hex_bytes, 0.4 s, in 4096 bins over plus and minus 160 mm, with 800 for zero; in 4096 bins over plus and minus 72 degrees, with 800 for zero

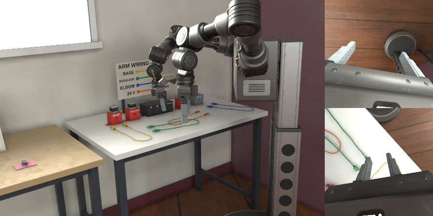R -13 480 1757, 18 98 0, 3 0 -100, 36. L 74 376 1258, 0 100 0, 16 0 99, 110. Base. Camera 636, -1 26 96, 100 4 0

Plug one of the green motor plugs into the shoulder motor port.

74D741949715846C52AB5800800800800800800000800800800
